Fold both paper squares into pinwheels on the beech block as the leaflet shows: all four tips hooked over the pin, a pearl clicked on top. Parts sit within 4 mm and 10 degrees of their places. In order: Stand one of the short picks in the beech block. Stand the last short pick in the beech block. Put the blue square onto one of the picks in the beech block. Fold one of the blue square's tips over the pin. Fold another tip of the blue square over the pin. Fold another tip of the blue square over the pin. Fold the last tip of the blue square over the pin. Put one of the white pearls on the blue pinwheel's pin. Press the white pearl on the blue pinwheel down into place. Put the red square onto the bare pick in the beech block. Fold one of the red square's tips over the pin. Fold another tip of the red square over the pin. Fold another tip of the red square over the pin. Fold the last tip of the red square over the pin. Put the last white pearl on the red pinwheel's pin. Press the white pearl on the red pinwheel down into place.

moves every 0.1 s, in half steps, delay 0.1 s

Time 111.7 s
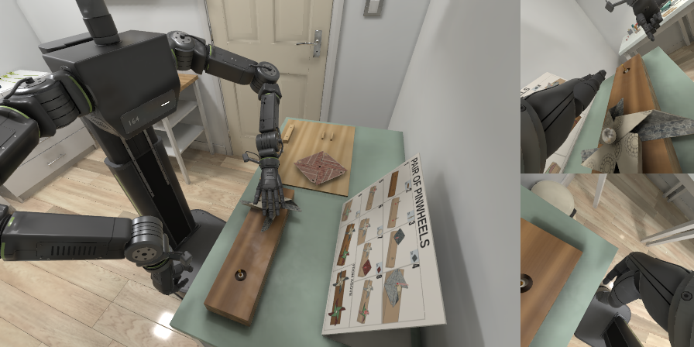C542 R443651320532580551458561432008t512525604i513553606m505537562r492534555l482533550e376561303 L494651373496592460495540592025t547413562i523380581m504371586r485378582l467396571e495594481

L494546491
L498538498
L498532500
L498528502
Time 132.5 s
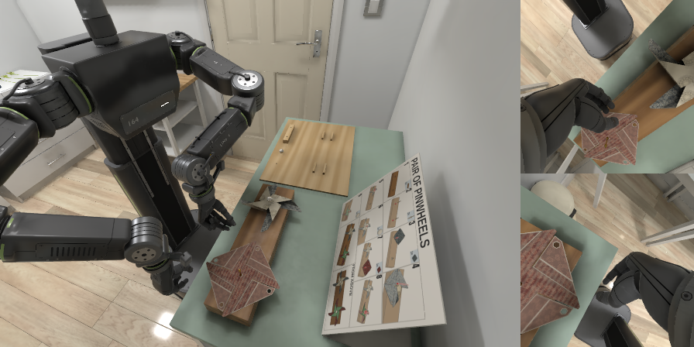C542 R443651320532580551458561432008t512525604i513553606m505537562r492534555l482533550e376561303 L470640351567571480570430484014t513474605i520448605m505447605r492466555l482467550e484575419

L530496496493408553500e516492515
L532502497484408551500e528498535
L534504499481408551500e534514550
L533508501478408550500e532538563
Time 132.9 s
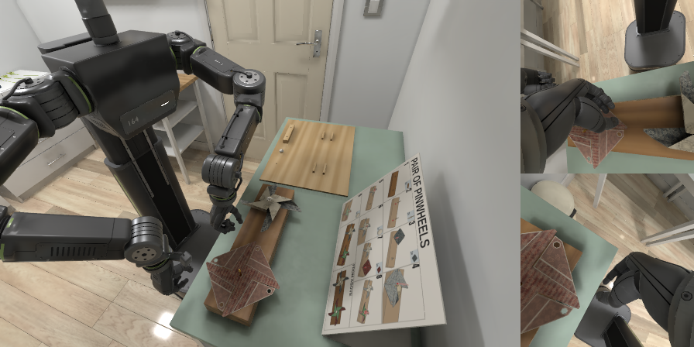C542 R443651320532580551458561432008t512525604i513553606m505537562r492534555l482533550e376561303 L474640351542590510584457532014t513474605i520448605m505447605r492466555l482467550e488575424

L533512501475408546500e528552574
L533524503473404537500e526552580
L534536505471402525500
L530546506471400517500
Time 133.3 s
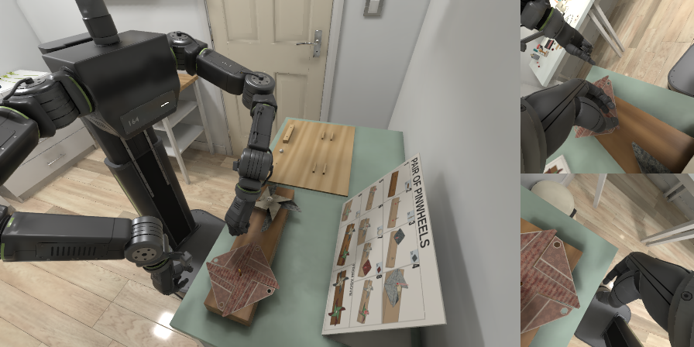C542 R443651320532580551458561432008t512525604i513553606m505537562r492534555l482533550e376561303 L479643350512599512563483575014t513474605i520448605m505447605r492466555l482467550e492582434

L526548507472402512500
L515536505479428507500
L507518503486462503500
hold
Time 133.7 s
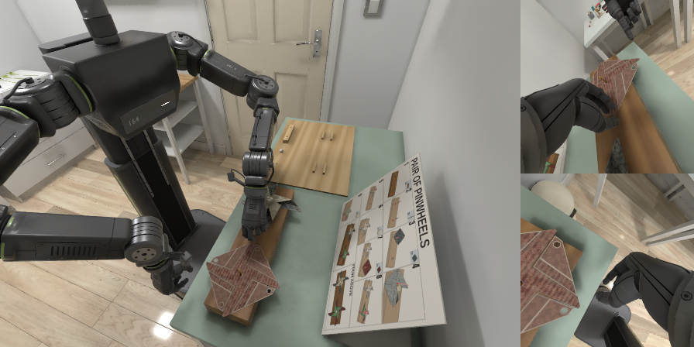C542 R443651320532580551458561432008t512525604i513553606m505537562r492534555l482533550e376561303 L484651351499600498508502600014t513474605i520448605m505447605r492466555l482467550e494590447

hold
hold
hold
Lt507496500i501492501m500498501
Lt529484494i502471500m500485504r500501509l500500502
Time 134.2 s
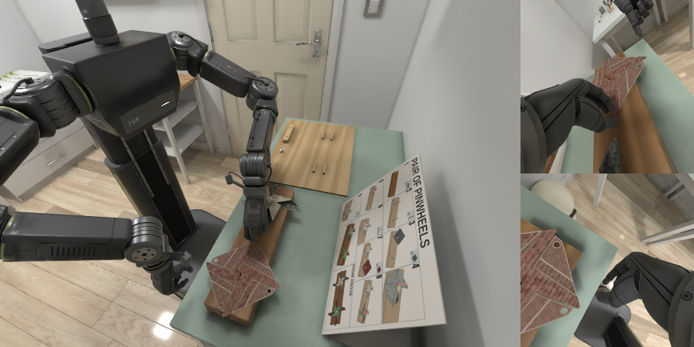C542 R443651320532580551458561432008t512525604i513553606m505537562r492534555l482533550e376561303 L484651350500600497506503600015t515474605i520446605m505447606r492466555l482467550e494591447

Lt540469482i503447489m500460502r498484537l499498519
Lt533457470i501448481m499438488r494443543l491472537
Lt507453463i500465480m498444478r494416517l486440526
Lm498466479r496429490l486438504
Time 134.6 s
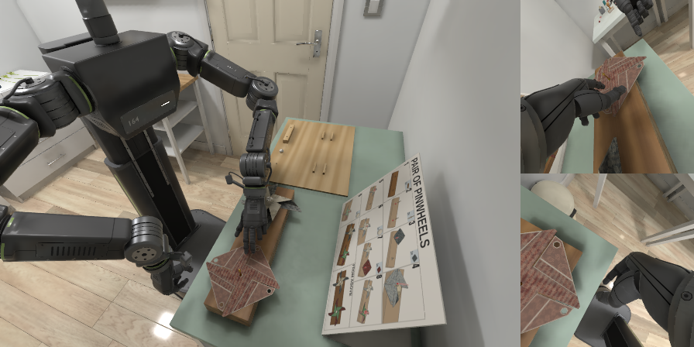C542 R443651320532580551458561432008t512525604i513553606m505537562r492534555l482533550e376561303 L484651350500600497506503600032t559438583i523392593m505395604r488433601l480454582e494591447

Lt493487489m499491493r500473488l491461488
Lt496497499m500503503r500495495l498486491
Lt497505507i501507506m500531517r501516510l499498498
Lt491510512i502513511m501574505r503557509l504527512
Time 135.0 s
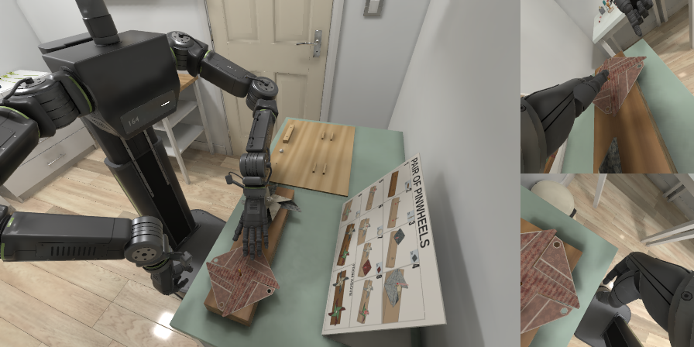C542 R443651320532580551458561432008t512525604i513553606m505537562r492534555l482533550e376561303 L484651350500600497506503600019t550417566i523385587m504385598r486388591l467402576e494591447

Lt483515513i502517512m501583468r506581480l511560499
Lt480514508i501518510m501556450r505562452l513562472
Li500512506m500517460r503525453l505538461
Lt493503501
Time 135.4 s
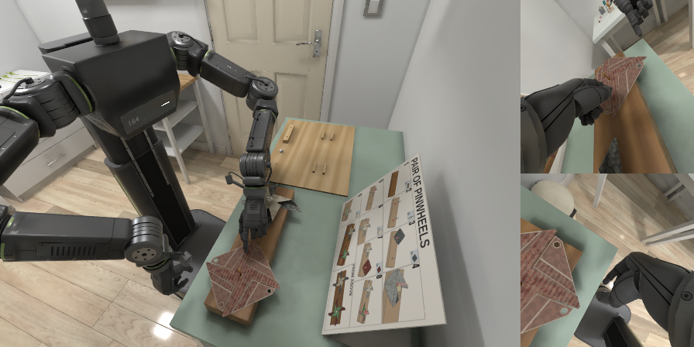C542 R443651320532580551458561432008t512525604i513553606m505537562r492534555l482533550e376561303 L484651350500600497506503600000t529432579i524405601m505467560r492469556l479470558e494591447

Lt499502500i500502501m500499494r500499493l503499489
Lt500502500l502499495
R522508505498500500500 L496508501l501499497
R548520506498498502500 L495520497500498500500
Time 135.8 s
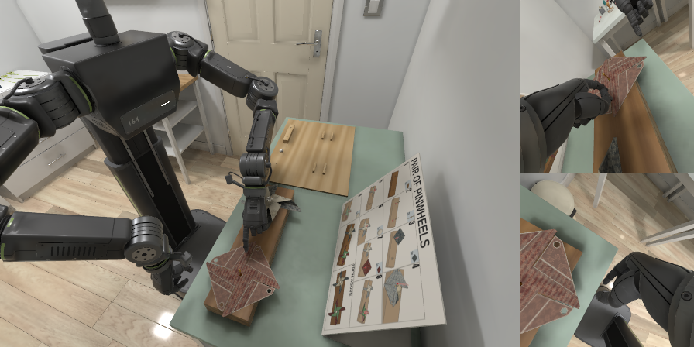C542 R444651320532580551458560432008t512525604i513553606m505537562r492534555l482533550e377561303 L484652350500600497506503600000t528434579i524407602m505466554r492468550l482469546e494591447

R559528509 L495528497
R552528511 L498528498
R537524510 L498522500
R526520507 L497516503
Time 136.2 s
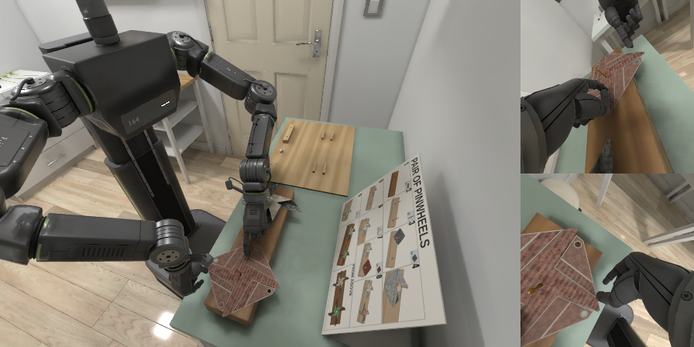C542 R454656321530580552458560432008t512525604i513553606m505537562r492534555l482533550e388565304 L484657349499600497505503600000t528435580i524407602m505466554r492468549l482469546e492594446

R524512507 L497512503
R524504509 L498508502
R520492508
R511482506 Li500502501
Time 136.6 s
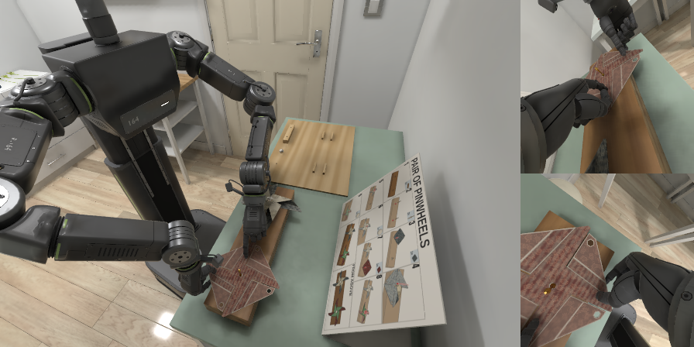C542 R457658322531580551458560432008t512525604i513553606m505537562r492534555l482533550e392566306 L483658350500600496505504600000t528435580i525406601m505466554r492468549l482469546e492594446

R505478503
R505478503
R507480505 Li499503501
R511482506
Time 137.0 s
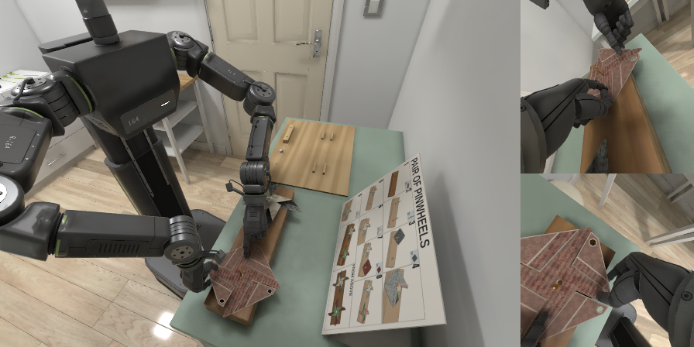C542 R459654322531580551458560432009t512525604i512556606m505537562r492534555l482533550e392564306 L483658349499600496505504600000t528435580i524406601m505466554r492468549l482469546e492594446

R512488508i500497499 Li499504502
R512492508i501496499
R508494507i501494498e513494503 Li500505502
R503496503
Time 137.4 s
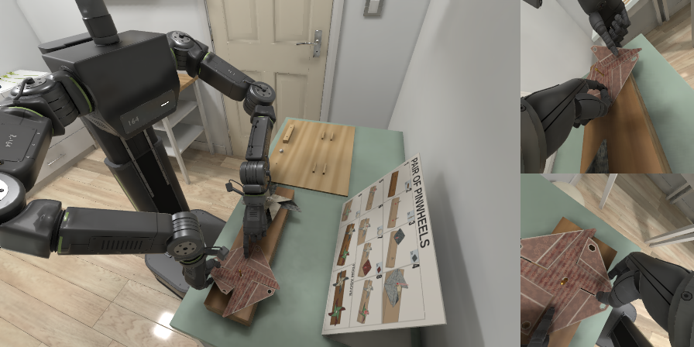C542 R461653323531580551458560432010t512525604i512557606m505537562r492534555l482533550e394564306 L483658349499600496505505600000t528435580i524406602m505466554r492468549l482469546e492595446

R485494487498498500500i501493498
R466492467496498501500 Li500505502
R458492450496500501500i501495499
R463496443497500503500i500498500
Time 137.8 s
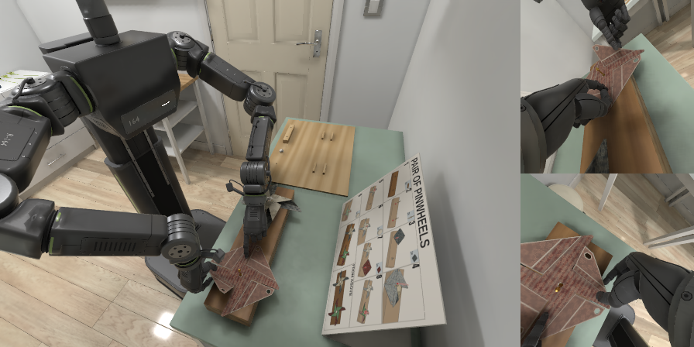C542 R458652320530581550459559430007t512525604i513552604m505537562r492534555l482533550e392563305 L483658349499600496505505600000t528435580i524407602m505466554r492468549l482469546e492595446

R482502436497500503500i499502501
R502508434i499503501
R524510440
R540510450
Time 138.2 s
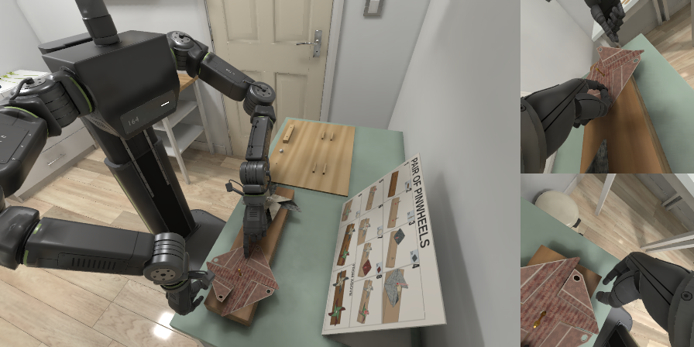C542 R456653306529582549458557430008t512525604i513553605m505537562r492534555l482533550e388563304 L483658349499600496505504600000t528435580i524407602m505466554r492468549l482469546e492595446

R534508468i500501500
R519504486
Li500505501
R500498502
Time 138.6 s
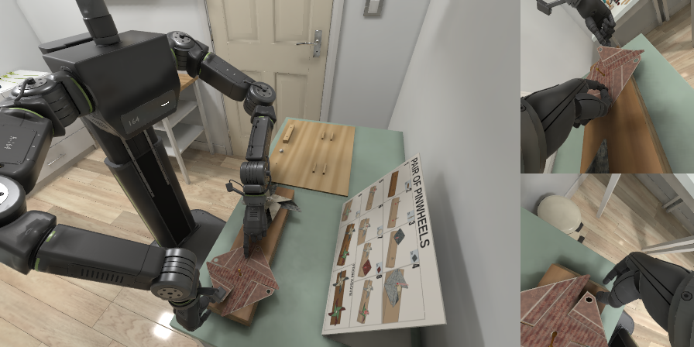C542 R460654302529582549458557430008t512525604i513553605m505537562r492534555l482533550e393565306 L483658349499600496505504600000t528435580i524408602m505466554r492468549l482469546e492595446

hold
hold
L499504504
Li499506502
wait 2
R507496513505502497500
R513492524512504491500
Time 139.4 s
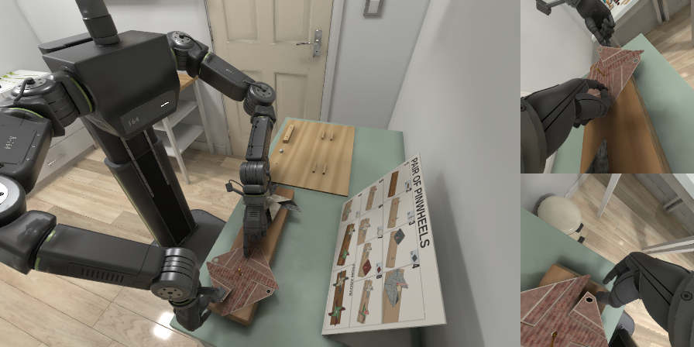C542 R461654303530582550458558430008t512525604i513553605m505537562r492534555l482533550e393565306 L483658349499600496505504600000t528435580i524408601m505466554r492468549l482469546e492595446

R515486530518504488500
R514484528518502488500r500500501 Li500506503
R514484526518500490500 Li500507503
R514488526514500491500 Li500506502
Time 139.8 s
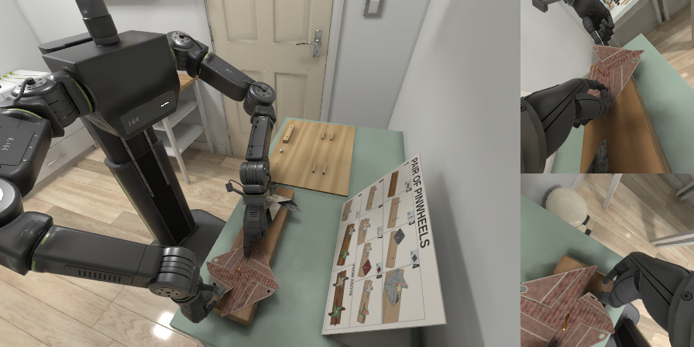C542 R463652307535575556461567437008t512525604i513553605m505537562r492534555l482533550e391566305 L483658349499600495505505600000t528435580i524408602m505466554r492468549l482469546e492595446

R514490526513500493500
R514492528509500494500
R516502527507500494500
R516514527505500497500e516508507
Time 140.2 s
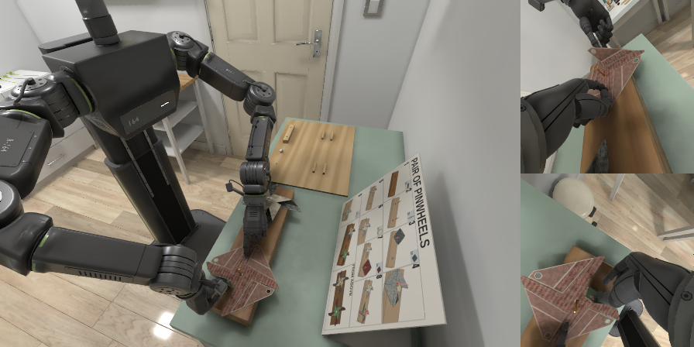C542 R466650312539568562464573442008t513525604i513553605m505537562r492534556l482533550e391567305 L483658349499600495505505600000t528435580i524408602m505466554r492468549l482469546e492595446

R513516524503500497500e518508506
R511510522e520504506
R510502518498500500500
R508496517495500503500
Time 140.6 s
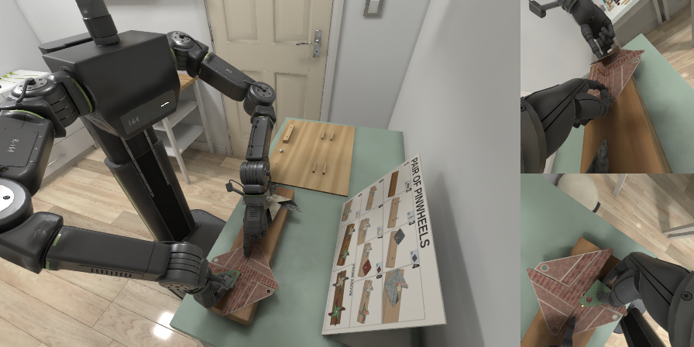C542 R469653316539567563465574443008t513525604i513554605m505537562r492534556l482533550e394568306 L483658349499600495505505600000t528435580i524408602m505466554r492468549l482469546e492594446

R508492517491500506500
R508490517490500508500
R507492513486500509500 Li499505502
R504496509484500510500i500499500
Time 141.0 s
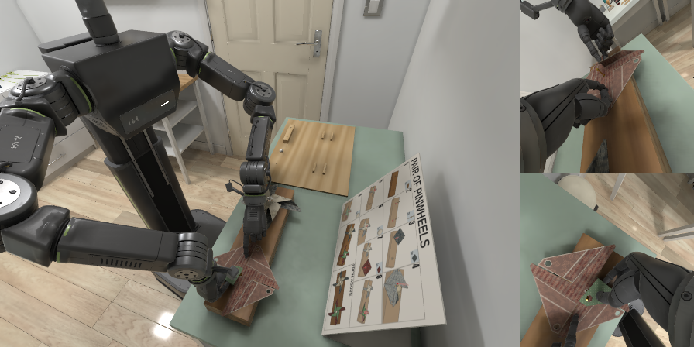C542 R470652318536572559461569439009t513525604i513555605m505537562r492534556l482533550e397566307 L483658349499600495505505600000t528435580i524408602m505466554r492468549l482469546e492594446

R504502507482500510500
R501506506482500510500i500498500
R500510502484500510500
R498512498488500509500
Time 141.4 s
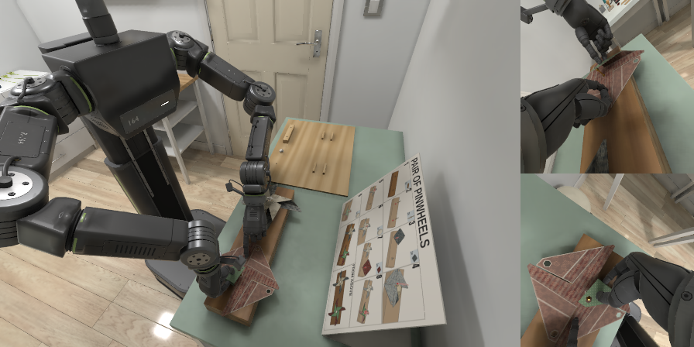C542 R470653318531580550458559432008t513525604i513554605m505537562r492534556l482533550e402564309 L483658349499600495505505600000t528435580i524408602m505466554r492468549l482469546e492594446

hold
R498504498497500503500
hold
hold
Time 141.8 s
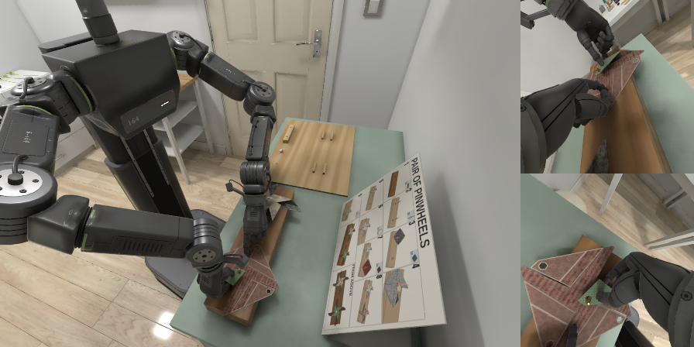C542 R470654318530583548456556430008t513525604i513554605m505537562r492534556l482533550e403564309 L483658349499600495505505600000t528435580i524408602m505466554r492468549l482469546e492594446

hold
hold
Ri500501500 Li500505501
R499500504
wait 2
Li500506502
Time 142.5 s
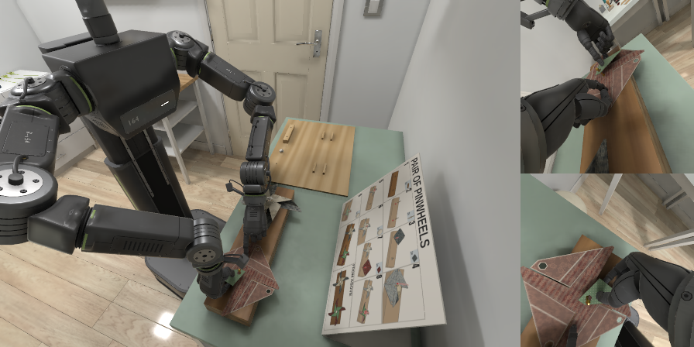C542 R470654318529583548456556430009t513525604i513554605m505537562r492534556l482533550e403565309 L483658349499600496505505600000t528435580i524408601m505466554r492468549l482469546e492594446

hold
hold
R496498499505500497500t500498500i499501500 L499494504
R489496496509500494500 L501484504i499507503
R474488502i500501500 L504470509
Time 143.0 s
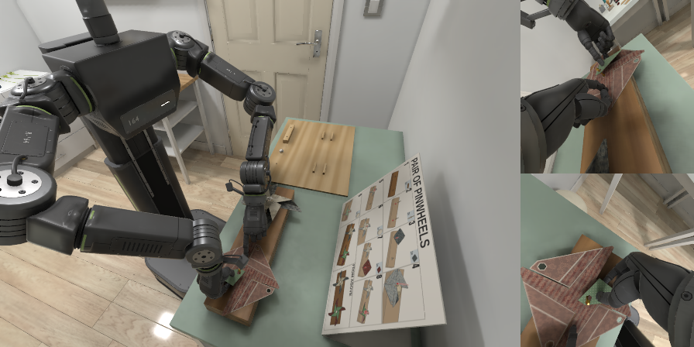C542 R469654317531581550457558431010t512523604i512555605m505537562r492534556l482533550e401565309 L483657350499600496505504600000t528435580i524412603m505466554r492468549l482469546e492594446

R462480512 L508460517i499501501
R459482536 L514456528i500495498
R465490555 L518460535i501494498
R479498564 L520472535e519478531
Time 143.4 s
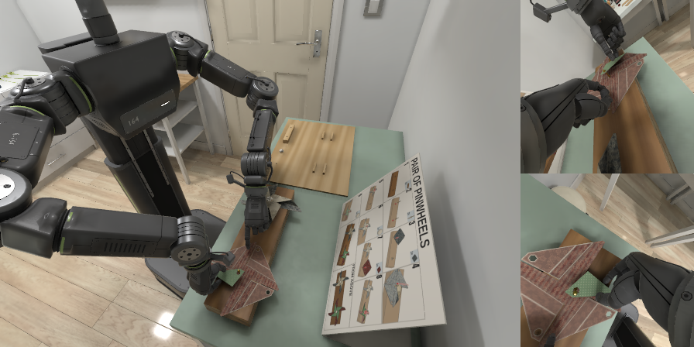C542 R463652322532580551458560432011t512523604i513555605m505537562r492534556l482533550e395562306 L486650353500600497505503600000t528435580i524410603m505466554r492468549l482469546e495590451

R497500562 L517484531
R511500561502500500500 L510492518
R521500559e538500514
R530500553
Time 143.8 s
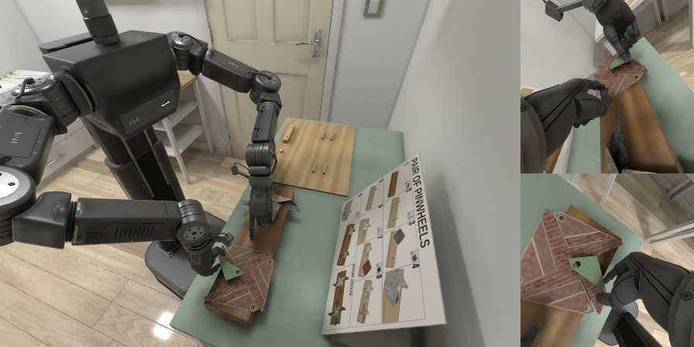C542 R463652332532580551458560432011t512523604i513555605m505537562r492534556l482533550e397563307 L488648357500600497505503600000t528435580i524408602m505466554r492468549l482469546e497588454

R537500545
R538500535
R537498527
R529498518
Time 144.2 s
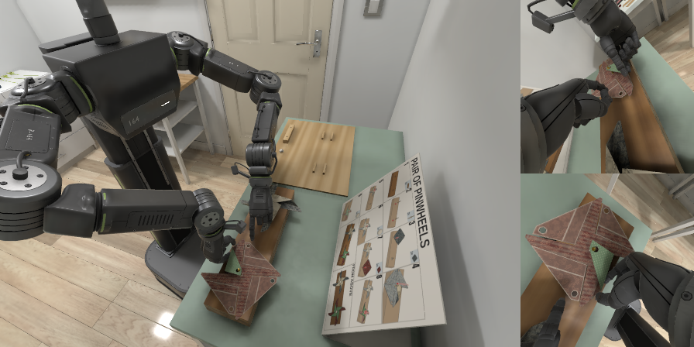C542 R470652339532580551458560432011t512523604i513555605m505537562r492534556l482533550e405563310 L488648357500600497505503600000t528435580i524408602m505466554r492468549l482469546e497588454

R521498514
R514500507
R505498505
R490494508 L498498502
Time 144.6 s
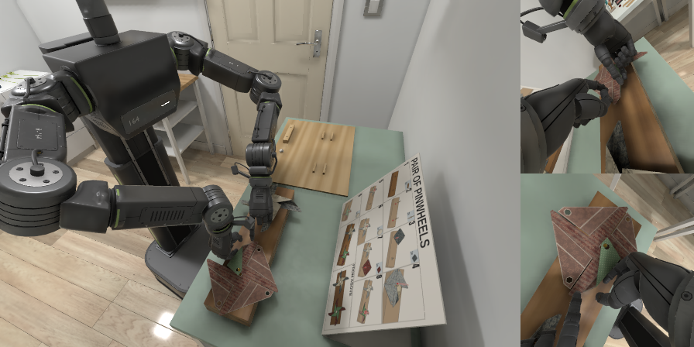C542 R474652341532580551458560433011t512523604i513555605m505537562r492534556l482533550e409564313 L488648357500600497505503600000t528435580i524408602m505466554r492468549l482469546e497588454

R474488510
R441488492
R414490470 L496500499
R397492449 L489504488
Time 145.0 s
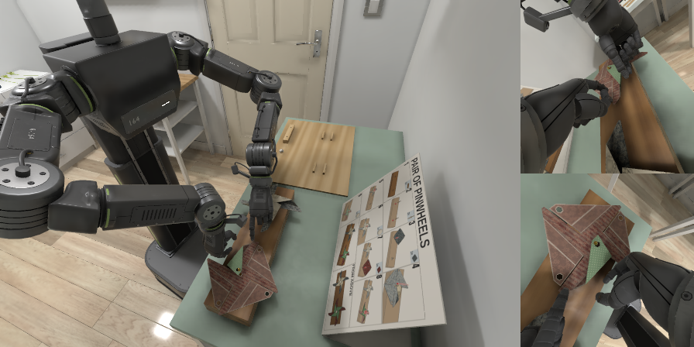C542 R465650340532580551458560432011t512523604i513555605m505537562r492534556l482533550e402562309 L488648357499600497505503600000t528435580i524408602m505466554r492468549l482469546e497588454

R400494436e402480466 L482512473
R425504418 L479520468
R457514407 L479526470
R483514430 L485528477
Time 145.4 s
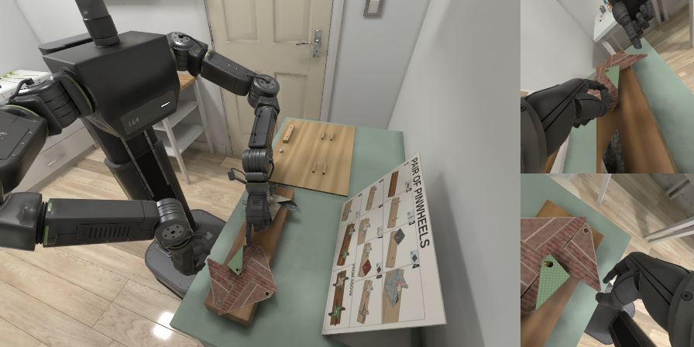C542 R451651326532579551458561433011t512523604i513555605m505537562r492534556l482533550e386560304 L485651352500600497505503600000t528435580i524408602m505466554r492468549l482469546e495591449

L489526486
R499500494498502500500 L495516495
L496506501
hold
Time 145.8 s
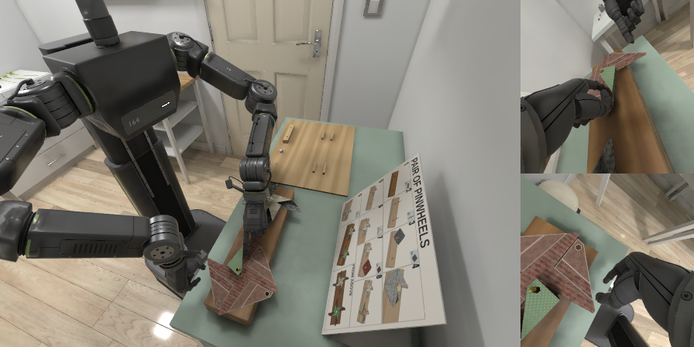C542 R451652321532580551457560433011t512523604i513555605m505537562r492534556l482533550e385561304 L484655350499600497505503600000t528435580i524408602m505466554r492468549l482469546e493593446

hold
hold
R512516508500506500500t500502500i500498500r500500499 L502504500
R523530513500514500500m500500499 L503510497500502498500
R530534514m500499500 L504514499
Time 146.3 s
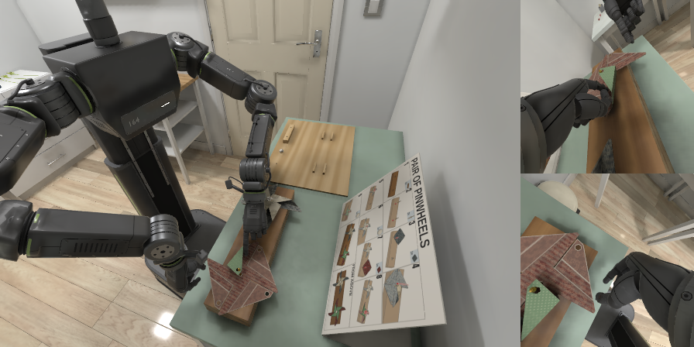C542 R452653322533580550456560434010t512524604i513554605m505537562r492534555l482533550e387562304 L484656349500600497505503600000t528435580i524408602m505466554r492468549l482469546e492593446

R529524510 L502514502
R526512507m500500501 L498512502
R524502507 L498508502
R516490507 L498506502i499500500
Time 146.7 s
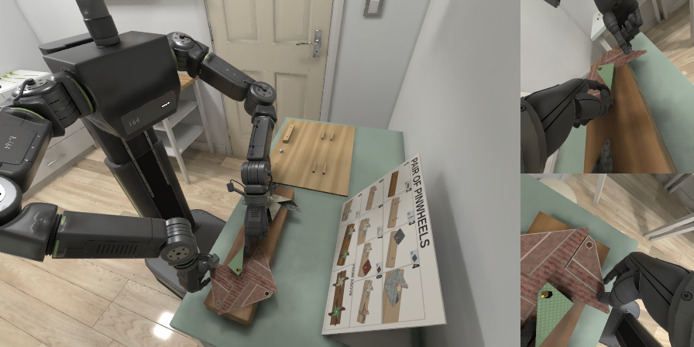C542 R457658323535580549453560436008t513525604i513553605m505536562r492534555l482533550e392564305 L484658349500600497506503600000t528435580i525407602m505466554r492468549l482469546e492594445

R509480504
R507476503
R507478503
R507482505 Li500502500
